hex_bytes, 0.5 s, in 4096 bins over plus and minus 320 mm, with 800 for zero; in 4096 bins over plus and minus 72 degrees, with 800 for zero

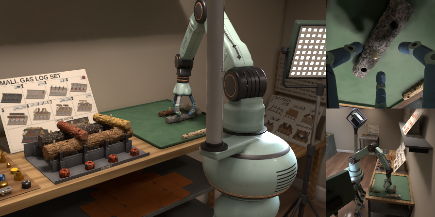R 108 586 1816, 0 99 -12, 60 -9 -79, 66, tips 0 -41 147, 35 20 147, -35 21 147. Base. Camera 636, 1 30 95, 100 -3 0

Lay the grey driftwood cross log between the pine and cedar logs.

8097F589D7FE7FE80E89D800800800800800800800800800800800800
